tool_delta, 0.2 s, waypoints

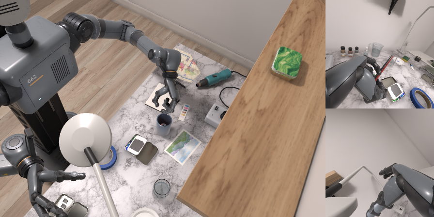R -165 682 164, 98 9 -18, -15 -29 -95, 96, tips 17 -13 122, 29 106 124, 6 107 125, -18 107 121. L 69 907 574, -56 62 -55, -73 -6 68, 10, tips 17 -28 108, 26 -65 109, 6 -44 75, -13 -40 67. Camera 1062, 8 84 54, 100 -9 0

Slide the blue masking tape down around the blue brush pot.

R500500500500500500500 L510522520485494530501t500500500m500500500r500500499
